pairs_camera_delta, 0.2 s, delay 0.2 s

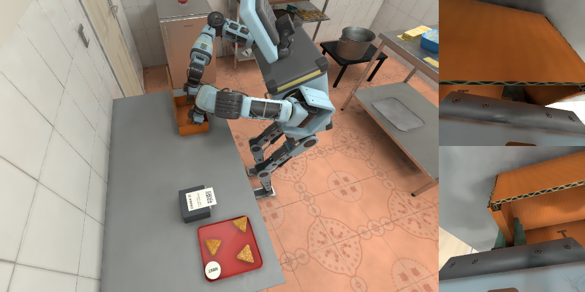R -190 -268 1286, -33 62 71, 23 78 -58, 9. L -159 -90 1168, -44 72 53, 21 66 -73, 0. Base. Camera 911, -1 -59 -81

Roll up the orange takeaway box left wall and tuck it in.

R: position x=-2 y=-1 z=+4 rotation rx=+0.3 ry=+0.1 rz=+0.1 grip=-9 | L: position x=-1 y=-2 z=+1 rotation rx=-0.4 ry=+0.3 rz=-0.6 | base forward=+0 left=+0 turn_left=+0.0
